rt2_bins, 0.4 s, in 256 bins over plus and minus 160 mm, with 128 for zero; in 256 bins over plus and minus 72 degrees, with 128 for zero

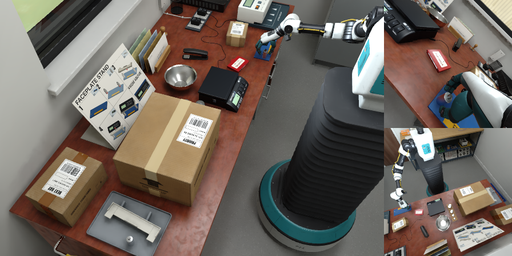R 426 -502 46, 1 0 -100, 99 16 1, 38, tips 15 20 124, 24 73 125, 6 73 125, -10 40 66, -21 39 60. Base. Camera 399 1060 1284, 17 -59 -79, -96 -28 -1

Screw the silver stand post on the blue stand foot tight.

0 128 128 128 128 128 128 184 128 134 128 128 123 128 128 123 128 128 128 128 128 128 128 128 128 128
